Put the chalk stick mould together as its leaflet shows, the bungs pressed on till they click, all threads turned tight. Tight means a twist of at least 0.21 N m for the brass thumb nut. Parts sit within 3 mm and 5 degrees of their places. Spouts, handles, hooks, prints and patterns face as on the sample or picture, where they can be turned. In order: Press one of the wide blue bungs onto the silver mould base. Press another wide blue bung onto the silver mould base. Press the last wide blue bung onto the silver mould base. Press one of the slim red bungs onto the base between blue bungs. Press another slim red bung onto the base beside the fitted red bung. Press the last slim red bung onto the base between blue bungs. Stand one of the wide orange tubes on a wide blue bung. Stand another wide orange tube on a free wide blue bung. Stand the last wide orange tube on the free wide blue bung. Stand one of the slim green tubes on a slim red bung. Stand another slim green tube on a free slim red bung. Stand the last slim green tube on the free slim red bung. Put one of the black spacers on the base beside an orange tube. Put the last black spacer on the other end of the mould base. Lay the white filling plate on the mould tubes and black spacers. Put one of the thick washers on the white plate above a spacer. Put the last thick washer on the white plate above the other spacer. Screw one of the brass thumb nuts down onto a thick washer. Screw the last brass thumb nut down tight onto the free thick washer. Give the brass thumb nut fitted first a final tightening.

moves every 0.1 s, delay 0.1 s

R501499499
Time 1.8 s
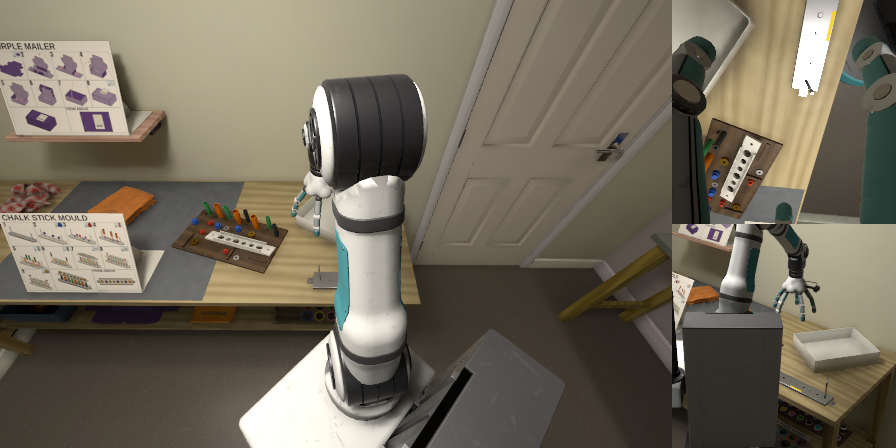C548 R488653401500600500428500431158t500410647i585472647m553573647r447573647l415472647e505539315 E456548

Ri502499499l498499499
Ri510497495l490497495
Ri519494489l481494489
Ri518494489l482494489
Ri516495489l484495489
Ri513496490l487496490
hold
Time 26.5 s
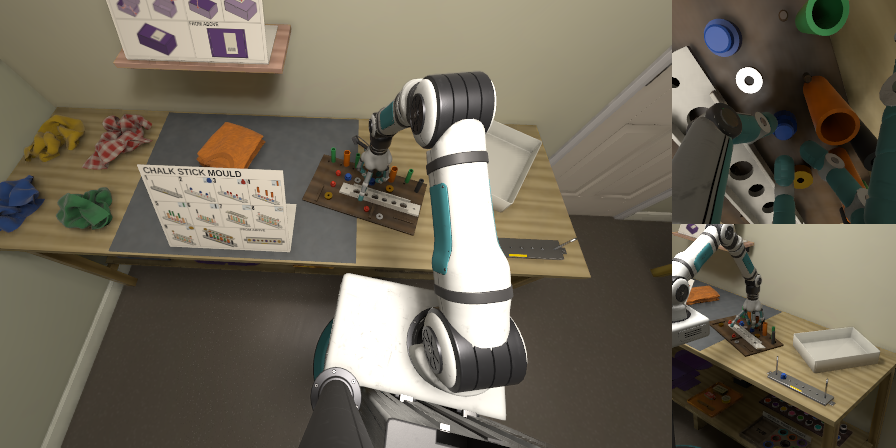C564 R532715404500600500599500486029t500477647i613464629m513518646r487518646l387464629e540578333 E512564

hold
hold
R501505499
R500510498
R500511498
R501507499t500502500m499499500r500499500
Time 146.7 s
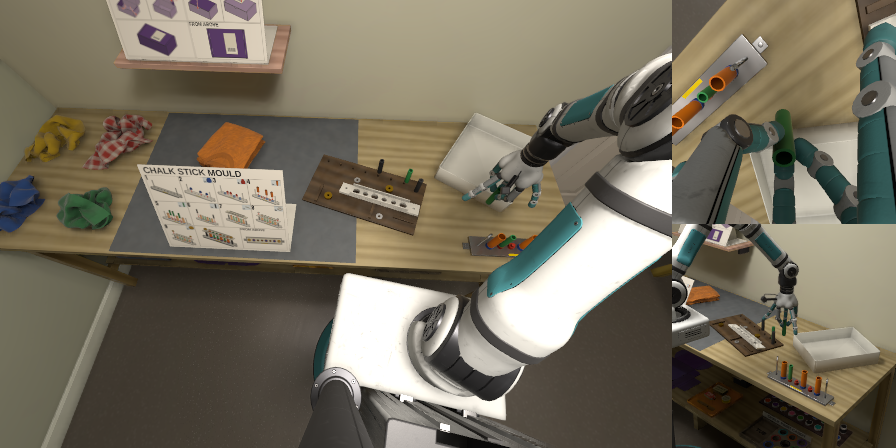C564 R619671354499600500512500599011t500487646i594470644m508511647r492511646l411471646e575542291 E512564

R546516472t501527480m486477482r513480484
R543523473t501530478m485476480r514478482l499500499
R539529475
R532537479
R524542483
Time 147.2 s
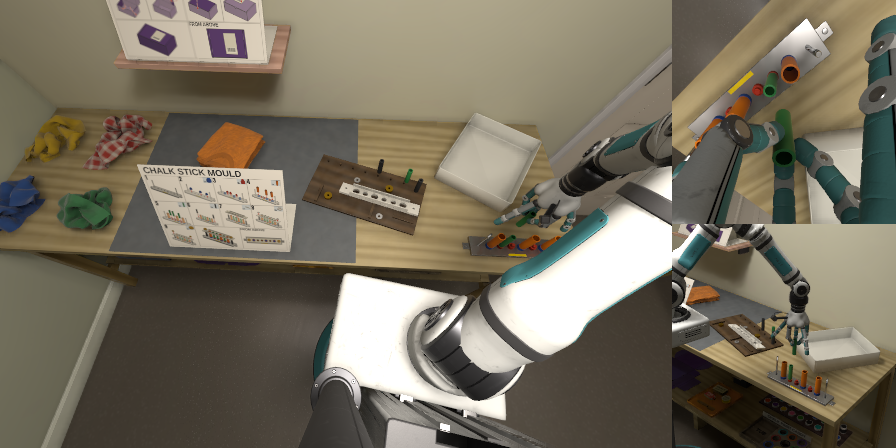C564 R640681342499600500512500599011t500487646i599468641m508511647r492511646l412471645e587547292 E512564

R516541489
R509536493
R503528497
R500519498
R499509499
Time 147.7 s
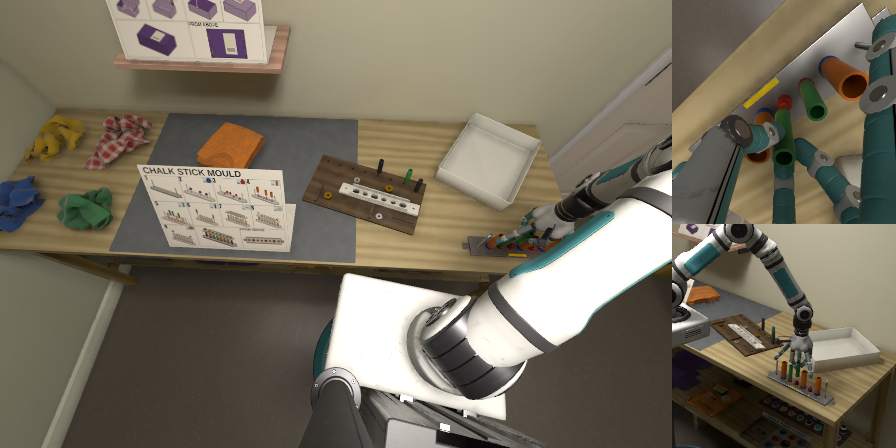C564 R648702337500600500512500599011t500487646i599468641m508511647r492511646l411471645e600560297 E512564

hold
hold
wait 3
R498499500
hold
hold
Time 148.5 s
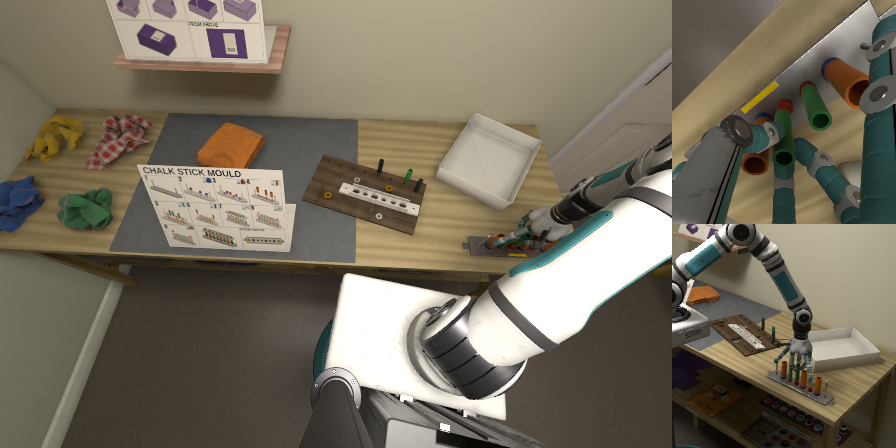C564 R648704337500600500512500599011t500487646i599468641m508511647r492511646l411471645e600560298 E512564

R499499499
hold
R499500499500500501500
R500503499500500502500
R500505499500499502500
R500505499500496501500
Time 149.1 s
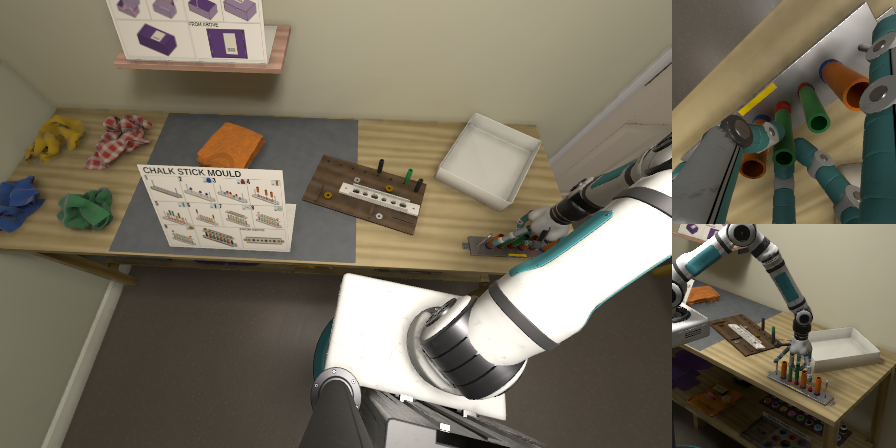C564 R648705337498600500512501599011t500487646i599468641m508511647r492511646l411471645e601561298 E512564

R500504499500494500500
R500504499501492500500t501530477m486475480
R499507499500492500500
R499509499500494500500
R498509499
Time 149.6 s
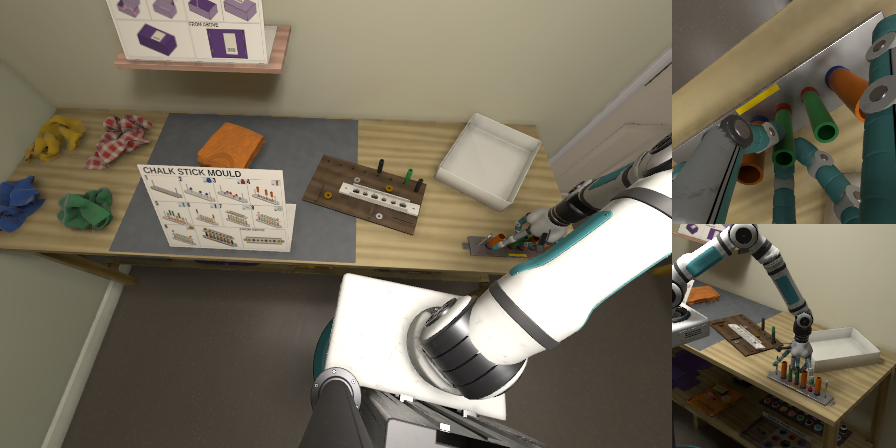C564 R648708337498600500499500600010t500487646i599468641m508511646r492511646l411471645e602563299 E512564

R499508498500499500500
R499505498
R499502498t501529478
R499501499
hold
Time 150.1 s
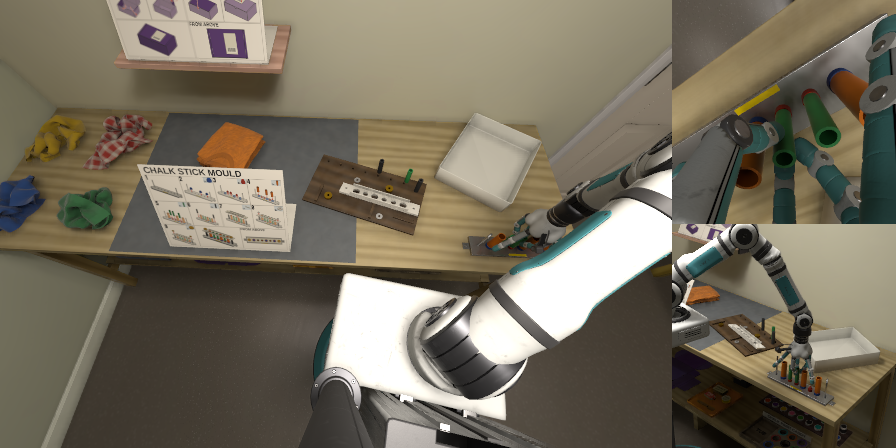C564 R648708337498600500498500600010t500487646i599468641m508511646r492511646l411471645e603563299 E512564

hold
R499501498t501523484m488481486r510483488
R499500499t500508495m496493496r504494496
Rt500499500m501500500r500501500
hold
R499500498m500501500r500501500
Rt500500499m500501500r499500500
Rt500498499m501502499r498502499
R499494499t500493499i505499497m504506499r495505499l492497496
R499484499t500492500i509497493m505507499r494507500l485495491
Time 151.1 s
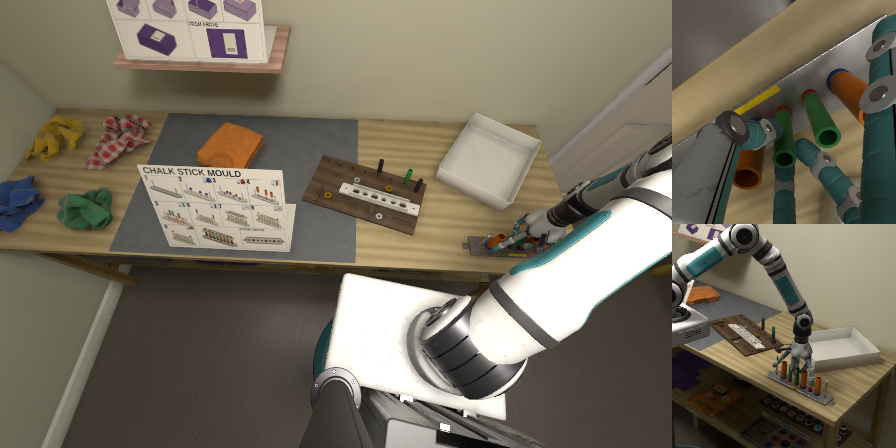C564 R648708337498600500498500600019t500482646i599468640m510514646r490515646l410471645e602563299 E512564

R495474503t500495501i508498494m504505500r496505501l484495491
R485470511i505498496m502502501r499502501l485495490
R475473520500501500500i504499497l490497492
R466482527500502500500i504499496r501499500l494498495
R461490532500502500500m499499500
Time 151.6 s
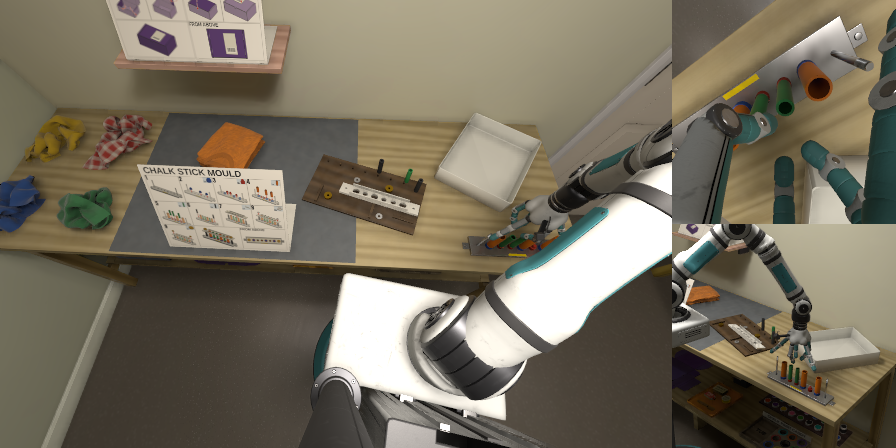C564 R640696343498600500499500600030t500477647i606466635m514519647r487519647l392465633e595556298 E512564

R458494533500502500500i505498495
R458497533500502500500i505498496l496499496
R459499533501502500500l497499497
R460500533501502500500
R459501533500502500500l497499497
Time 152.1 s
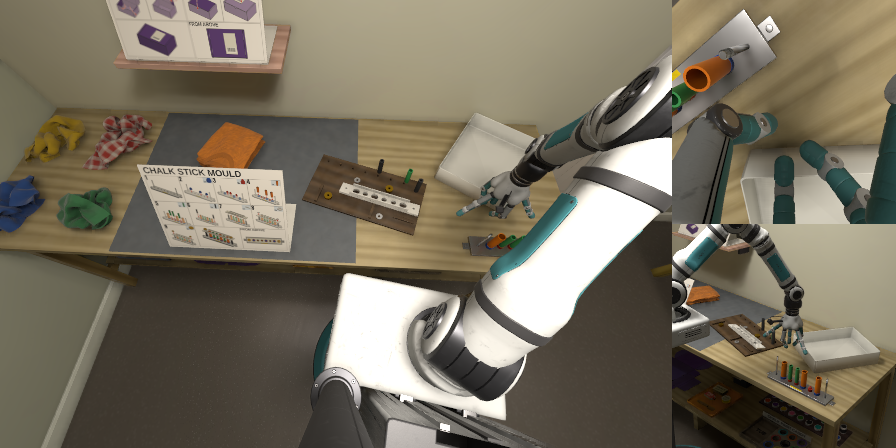C564 R619694361499600500503500600029t500477647i613463629m513518647r487518646l389464631e583554305 E512564

R459502533500502500500
R459503533
R460504533501502500500
R460504533
R460505532501502500500
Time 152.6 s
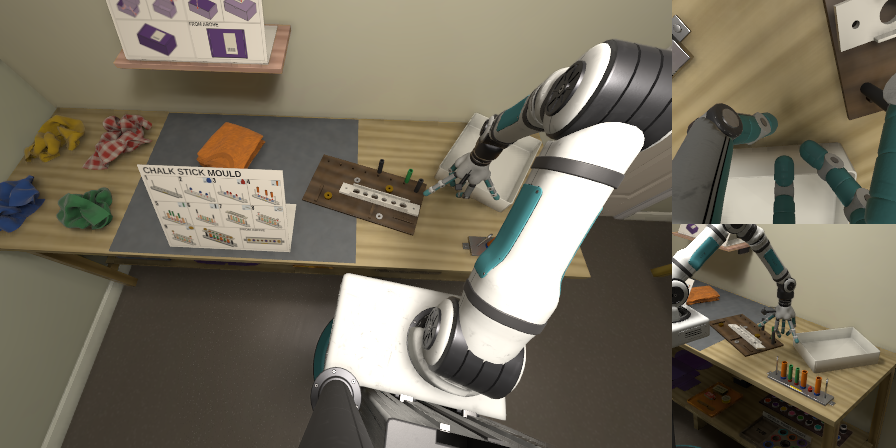C564 R595696381500600500507500600029t500477647i613463629m513518647r487518646l388464630e571558316 E512564

R460505532
R460506532500502501500
R461507532500502501500
R465507529501502500500
R470506524
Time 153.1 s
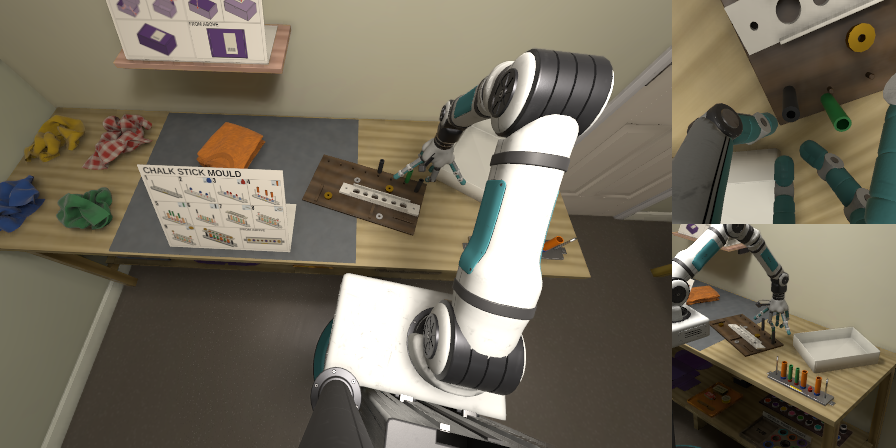C564 R574700398500600499511501599029t500477647i613463629m513518647r487518646l388464630e562566326 E512564

R477506518501501500500
R484506513
R491505508
hold
hold
